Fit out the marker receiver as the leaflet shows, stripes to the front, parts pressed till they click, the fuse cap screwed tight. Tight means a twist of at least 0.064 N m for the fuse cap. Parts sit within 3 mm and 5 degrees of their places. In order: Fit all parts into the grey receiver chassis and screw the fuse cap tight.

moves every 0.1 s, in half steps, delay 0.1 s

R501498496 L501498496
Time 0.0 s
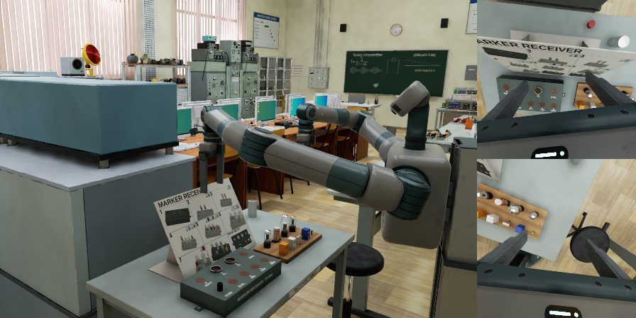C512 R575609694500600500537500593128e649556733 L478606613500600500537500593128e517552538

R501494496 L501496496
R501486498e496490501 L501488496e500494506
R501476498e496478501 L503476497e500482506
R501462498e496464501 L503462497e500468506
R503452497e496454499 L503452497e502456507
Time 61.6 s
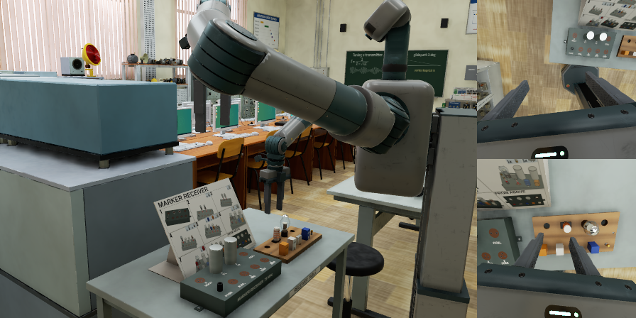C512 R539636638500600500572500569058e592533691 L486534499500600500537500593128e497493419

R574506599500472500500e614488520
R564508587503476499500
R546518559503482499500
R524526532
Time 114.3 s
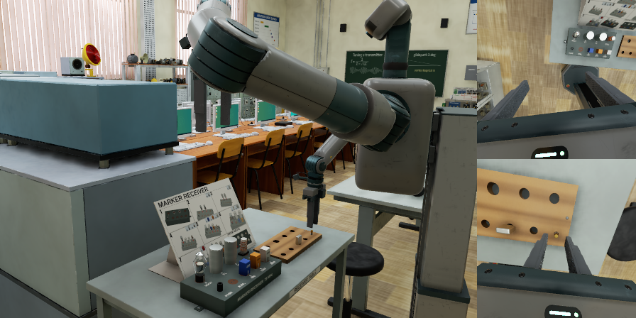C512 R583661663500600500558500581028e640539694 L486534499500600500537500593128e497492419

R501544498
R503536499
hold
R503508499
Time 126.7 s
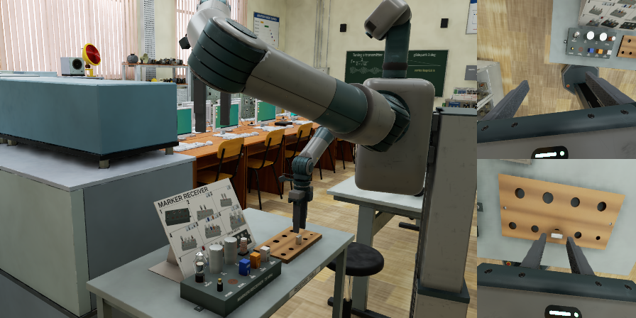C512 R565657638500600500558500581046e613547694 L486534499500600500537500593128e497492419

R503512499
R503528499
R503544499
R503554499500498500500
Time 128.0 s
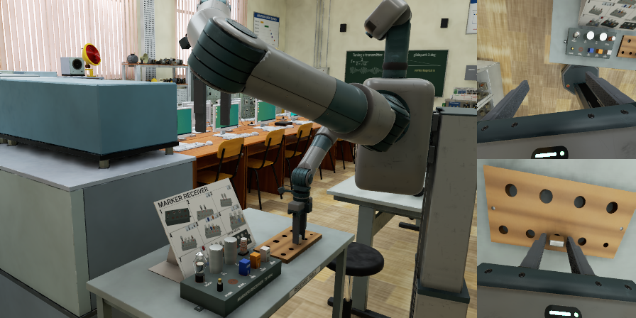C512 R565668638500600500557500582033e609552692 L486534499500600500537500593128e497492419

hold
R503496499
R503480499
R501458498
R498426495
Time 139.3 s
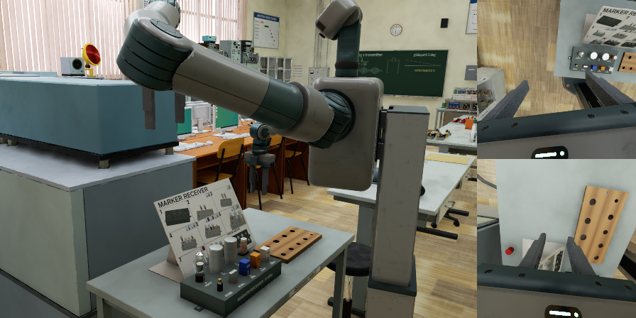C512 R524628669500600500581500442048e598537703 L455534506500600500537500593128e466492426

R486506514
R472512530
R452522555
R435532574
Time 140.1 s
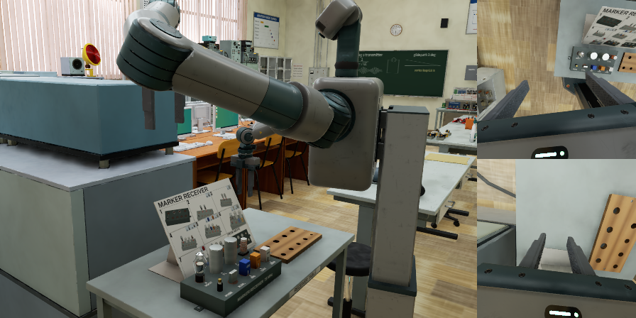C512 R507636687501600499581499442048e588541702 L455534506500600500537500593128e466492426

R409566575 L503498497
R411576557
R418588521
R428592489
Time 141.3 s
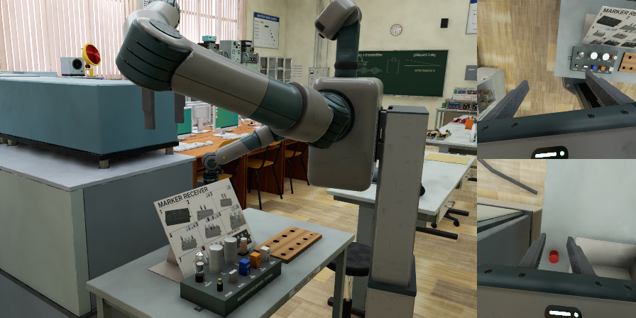C512 R471663679500600500581500442048e548559687 L455534506500600500537500593128e466492426

R455500430
R467498445
R480498467
hold
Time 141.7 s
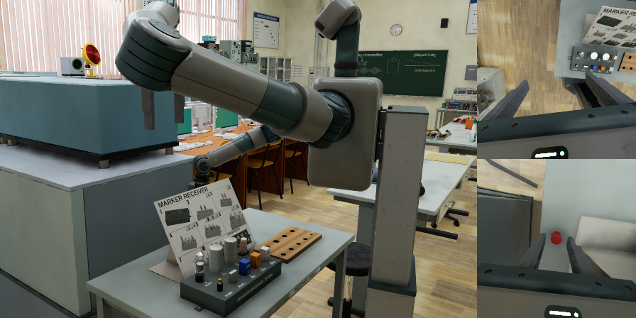C512 R463664666500600500581500442048e540560682 L455534506500600500537500593128e466492426

hold
hold
hold
hold
R503510499
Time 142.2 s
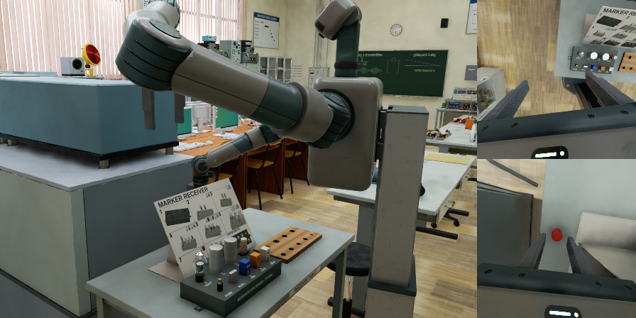C512 R462664665500600500581500442048e538561681 L455534506500600500537500593128e466492426

R503526499
R503542499
R504550499
R503546499
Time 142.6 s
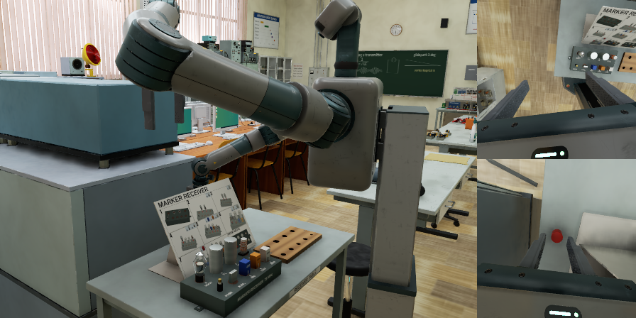C512 R462667665500600500581500442048e538563680 L455534506500600500537500593128e466492426

R503536499
hold
hold
R502500501
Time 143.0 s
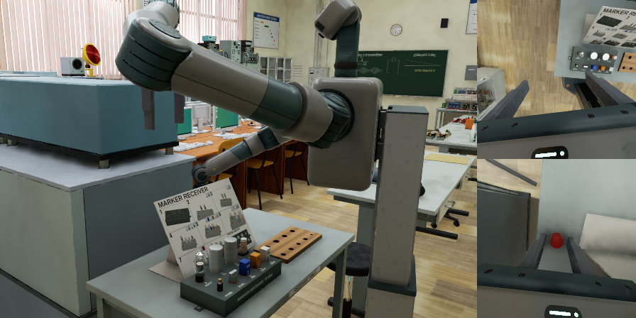C512 R462674665500600500581500442048e537567677 L455534506500600500537500593128e466492426

hold
hold
R503498499500500500467
hold
hold
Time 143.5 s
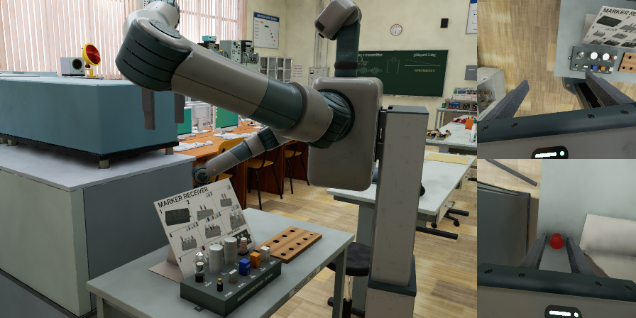C512 R462674665500600500581500442030e537567677 L455534506500600500537500593128e466492426

hold
R502488501
R503468503
R515452523
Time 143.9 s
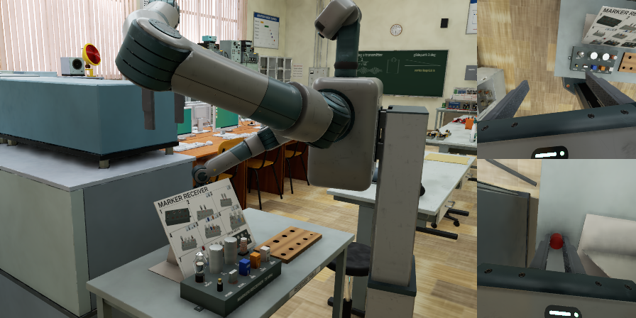C512 R462674665500600500581500442027e537567677 L455534506500600500537500593128e466492426

R537448550
R559456579
R574468601
R581474610
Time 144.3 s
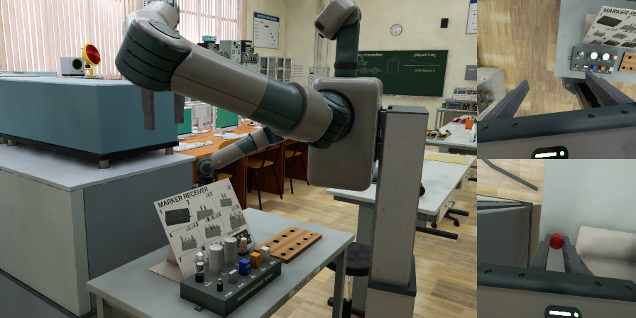C512 R468666674500600500581500442027e543562683 L455534506500600500537500593128e466492426

R585474612
R584458603
R580436591
R580414565500496500500
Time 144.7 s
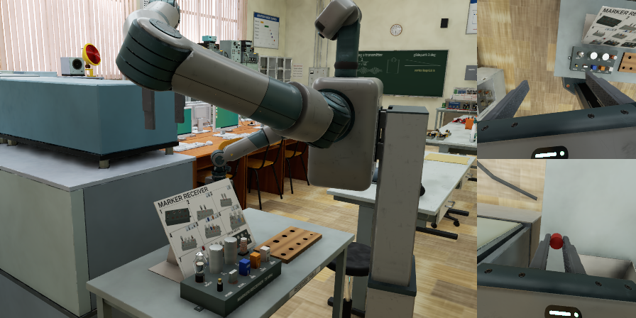C512 R481661692500600500581500442027e557557692 L455534506500600500537500593128e466492426

R582402532500492500500
R590404492501484498500
R595418456501476498500e592448527
R600436430499470497500e584456520
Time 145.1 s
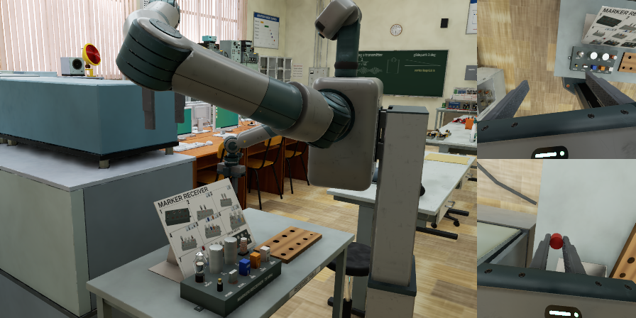C512 R493647698499600500584501445027e573548699 L455534506500600500537500593128e466492426

R601452411499466497500
R601462403499464497500
R600468396498462499500
R594472389498458499500
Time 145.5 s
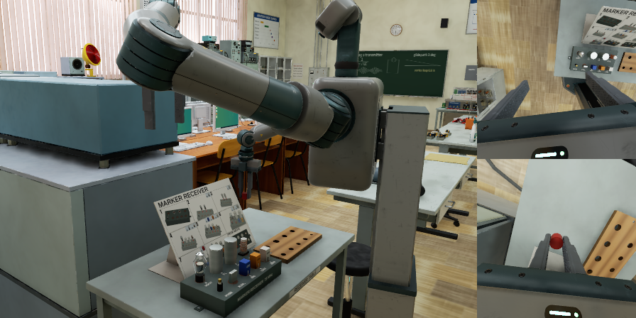C512 R512637684500600501593501464027e588541702 L455534506500600500537500593128e466492426

R584476381498454499500
R569478374499448497500
R553482366499444497500
R534486359499440497500e449516499
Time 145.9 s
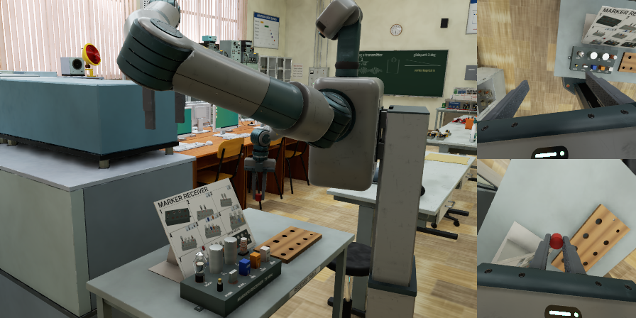C512 R524634667499600501599501486027e597539702 L455534506500600500537500593128e466492426

R518488358499436497500e422522497
R501490356498434499500e395526491
R489494355498432499500
R477496358498432499500
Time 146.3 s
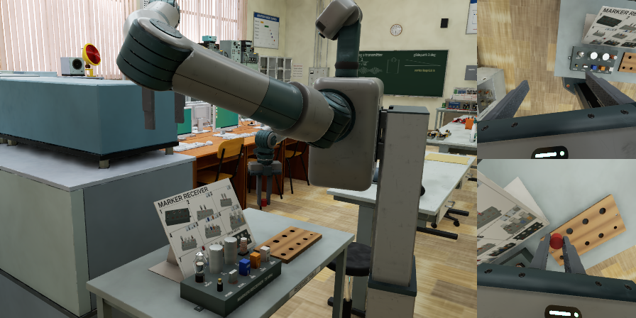C512 R528632641500600501596500527027e586543702 L455534506500600500537500593128e466492426

R468498361498432499500
R461500362500432500500
R456502363500432500500e330534430
R454502364500432500500e330526417
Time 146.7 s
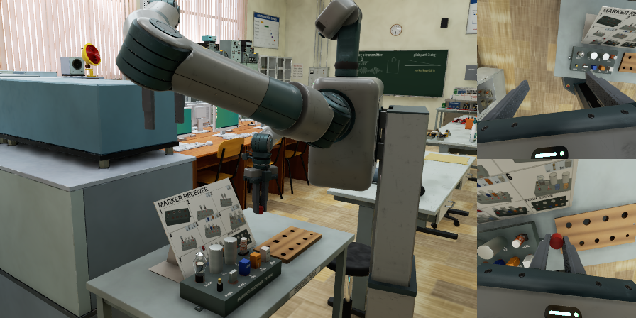C512 R522632618500600500578500562027e561550695 L455534506500600500537500593128e466492426

R451502365500432500500
R453502366498432499500
R453502366498432499500
R452502368497432501500
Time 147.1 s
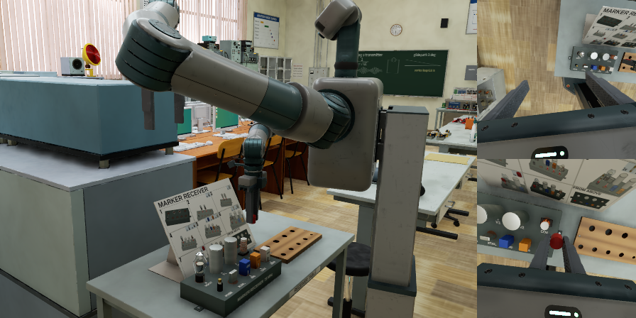C512 R514632595501600500548499588027e533554680 L455534506500600500537500593128e466492426

R453502366499432502500
R453502366499432502500
R451502365499432502500
R451502367498432499500
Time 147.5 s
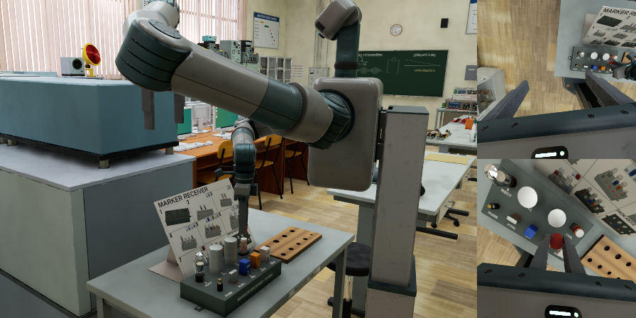C512 R506633573500600501510499599027e513556659 L455534506500600500537500593128e466492426

R451502367497432501500
R452502368497432501500
R452506368499432502500
R455516373499434502500
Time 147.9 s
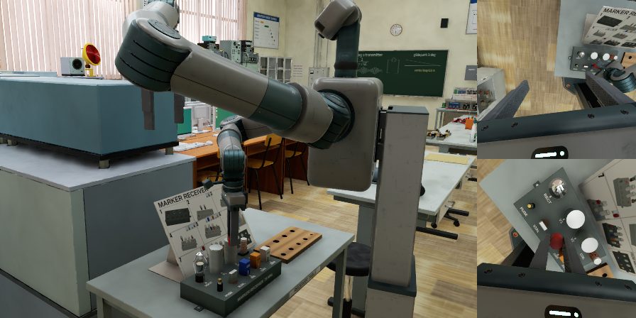C512 R497634551501600500471500596027e499554637 L455534506500600500537500593128e466492426

R455534377499438502500
R465556402497450501500
R480580439497468501500
R492586474
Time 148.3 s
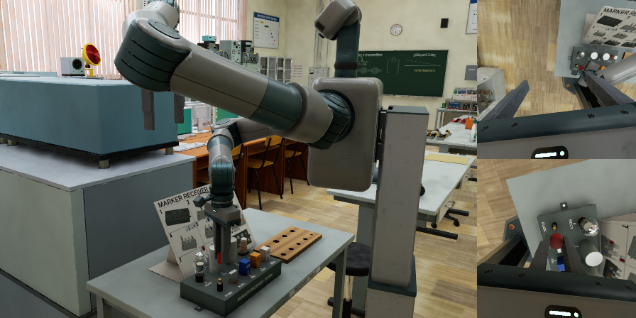C512 R491639533501600501443500582027e492555615 L455534506500600500537500593128e466492426

R499574496
R503550503
R503526503
hold
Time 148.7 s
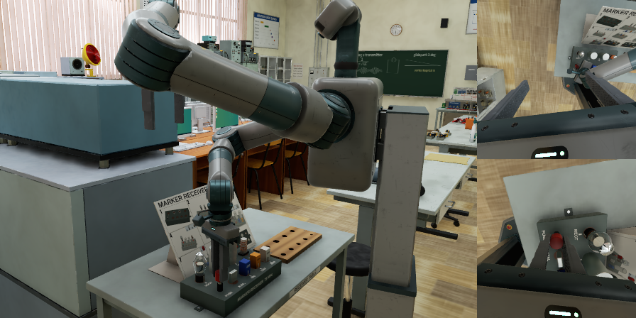C512 R489652529500600500438501578027e494562611 L455534506500600500537500593128e466492426

R502502501
hold
hold
hold
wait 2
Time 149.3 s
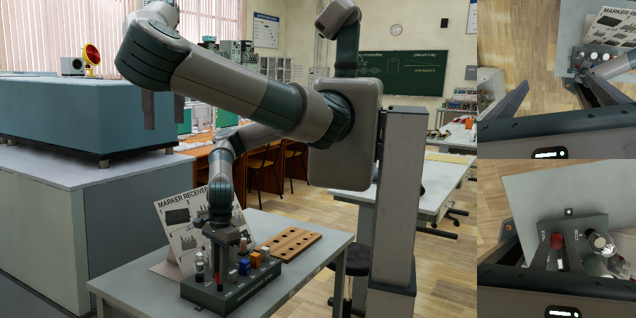C512 R489653529500600500438500578027e494563611 L455534506500600500537500593128e466492426

R503498503
hold
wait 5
R502502501
R504506501
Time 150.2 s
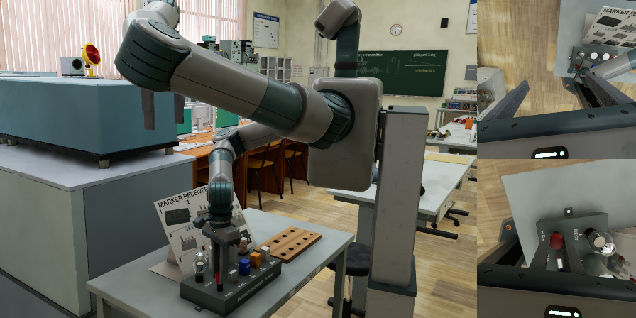C512 R489653530500600500438500578027e494563611 L455534506500600500537500593128e466492426

R504508501
R504508501
R502506501
R502506501
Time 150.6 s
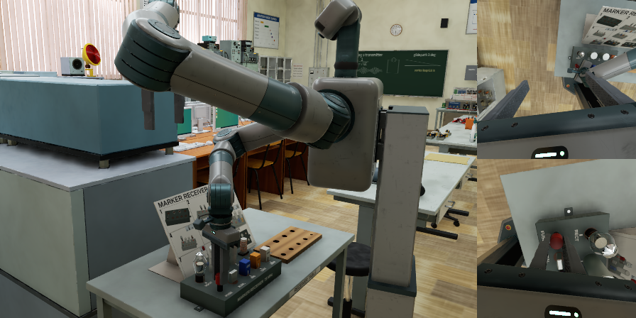C512 R489655530500600500438500578027e495563611 L455534506500600500537500593128e466492426

R502508501
R502510501
R502498501
hold
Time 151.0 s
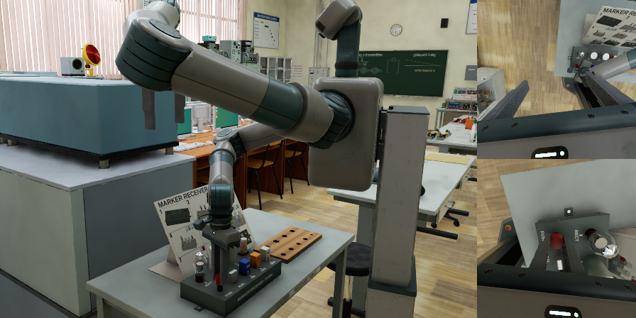C512 R489655530500600500438500578027e495564611 L455534506500600500537500593128e466492426

hold
hold
hold
hold
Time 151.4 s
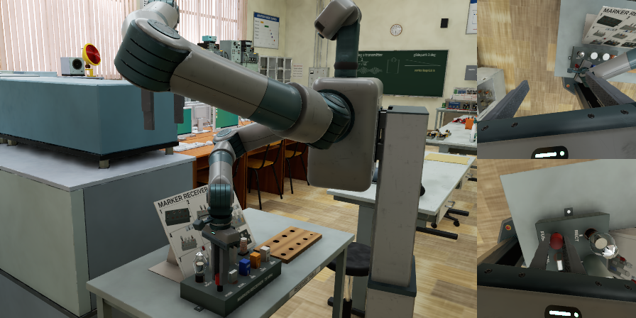C512 R489655530500600500438500578027e495564611 L455534506500600500537500593128e466492426

R504496501
R502494501
R503490499
R503488499
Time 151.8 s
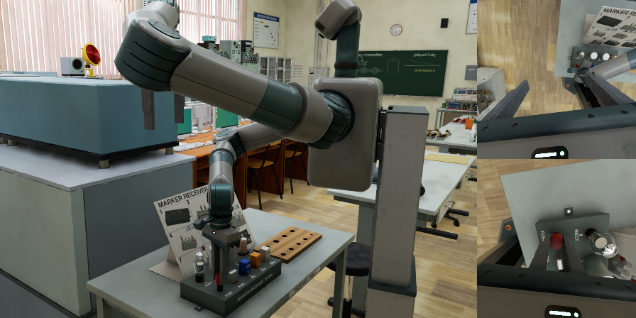C512 R489654530500600500438500578027e495563611 L455534506500600500537500593128e466492426

R504490499
hold
hold
hold
hold
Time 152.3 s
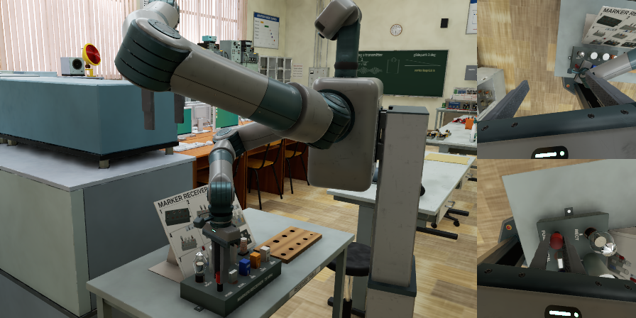C512 R490653529500600500438500578027e494563611 L455534506500600500537500593128e466492426

hold
R501500503
R501504503
R501506503
R502508501
R502508501
R504508499
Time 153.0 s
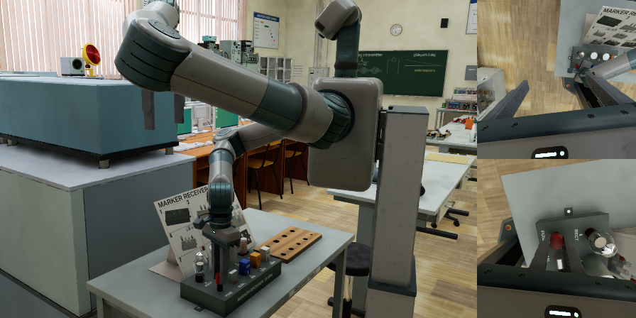C512 R489654530500600500438500578027e494563611 L455534506500600500537500593128e466492426

R504506501
R504506501
R502504501
hold
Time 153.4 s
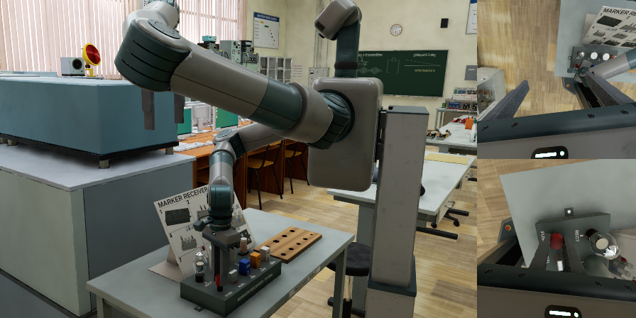C512 R489656530500600500438500578027e495564611 L455534506500600500537500593128e466492426

hold
hold
R504498501500544500500
R504498501500590500500
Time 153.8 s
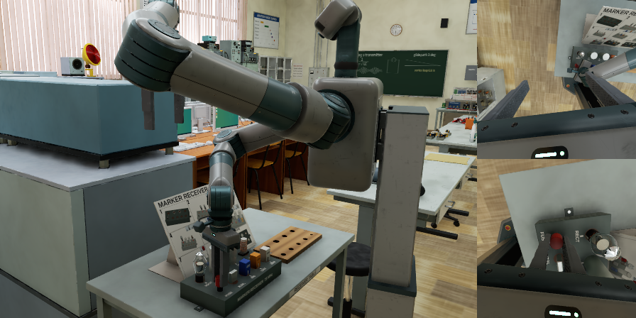C512 R489656529500600500438500578027e495564611 L455534506500600500537500593128e466492426

R504498501500624500500
R504498501500634500500
R504498501500636500500e531560507
R504498501500638500500
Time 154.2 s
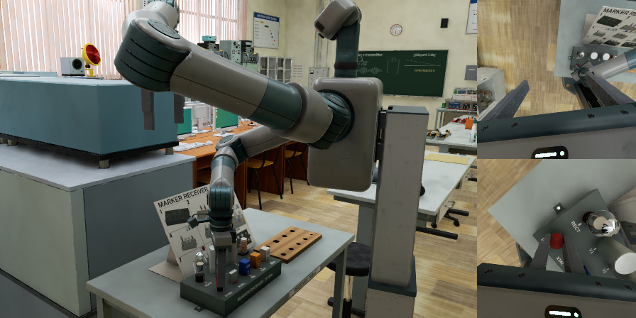C512 R489656529500600500482500598027e498570612 L455534506500600500537500593128e466492426

R504498501500640500500
R504498501500640500500
R504498501500638500500e539564497
R503498503500638500500
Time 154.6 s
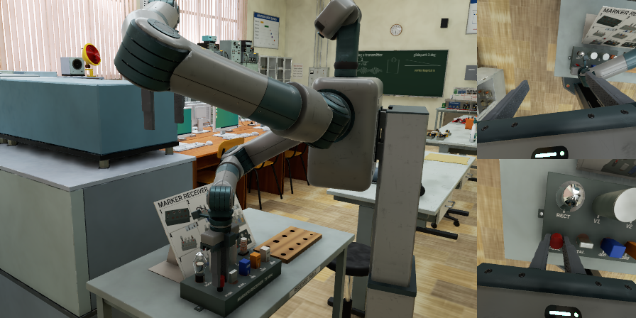C512 R489656529500600500566500575027e503581613 L455534506500600500537500593128e466492426

R503498503500638500500
R503498503500638500500
R503498503500638500500e549564482
R503498503500640500500
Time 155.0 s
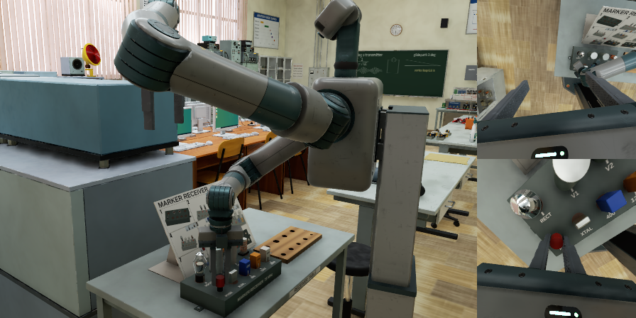C512 R489656529500600500600500505027e510591612 L455534506500600500537500593128e466492426

R504498501500640500500
R504498501500640500500
R504498501500638500500e558562464
R504498501500638500500
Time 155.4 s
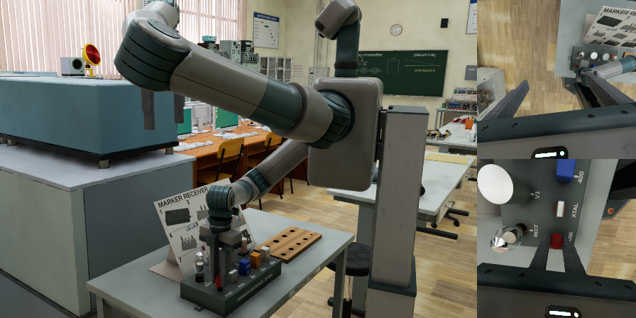C512 R489656529500600500579500439027e519602608 L455534506500600500537500593128e466492426

R504498501500634500500e550548461
R504498501500630500500e530528475
R504498501500628500500e517514483
R504500501500626500500e508506490
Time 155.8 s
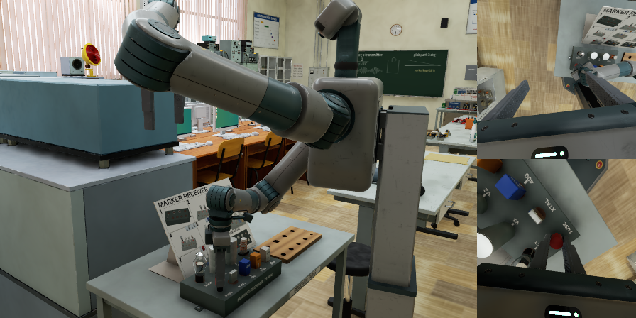C512 R489656529500600500503500400027e528610602 L455534506500600500537500593128e466492426

R504500501500626500500e502502494
R504500501500626500500e496498499
R504498501500608500500e499500497
R504498501500568500500
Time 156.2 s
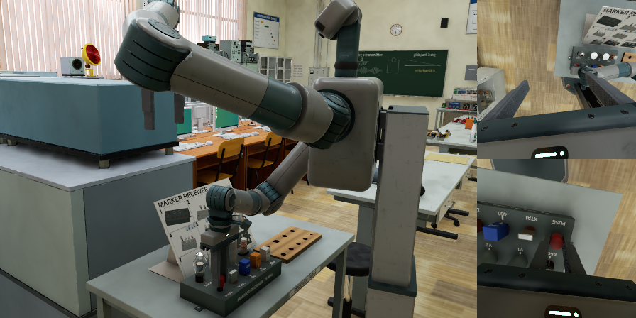C512 R489656529500600500435500424027e529611601 L455534506500600500537500593128e466492426

R504498501500532500500
hold
hold
hold
